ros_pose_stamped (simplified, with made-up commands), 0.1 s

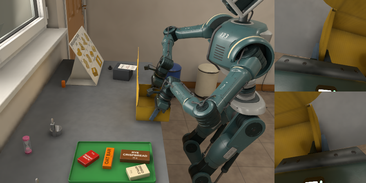R 431 -118 29, 41 -1 -91, 0 -100 1, 9. L 426 122 25, 41 -1 -91, 1 -100 1, 10. Base. Camera 532 1256 761, -2 -89 -46, -100 0 4
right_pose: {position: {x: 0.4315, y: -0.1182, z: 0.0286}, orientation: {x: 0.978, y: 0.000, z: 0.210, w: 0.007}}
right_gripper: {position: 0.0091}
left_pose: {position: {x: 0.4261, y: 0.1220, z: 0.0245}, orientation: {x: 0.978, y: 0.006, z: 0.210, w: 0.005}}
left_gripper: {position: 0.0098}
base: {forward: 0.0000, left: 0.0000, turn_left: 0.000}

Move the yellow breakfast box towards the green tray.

right_pose: {position: {x: 0.4302, y: -0.1200, z: 0.0378}, orientation: {x: 0.978, y: -0.002, z: 0.207, w: 0.005}}
right_gripper: {position: 0.0065}
left_pose: {position: {x: 0.4266, y: 0.1188, z: 0.0369}, orientation: {x: 0.977, y: 0.006, z: 0.212, w: 0.004}}
left_gripper: {position: 0.0069}
base: {forward: 0.0000, left: -0.0001, turn_left: 0.000}
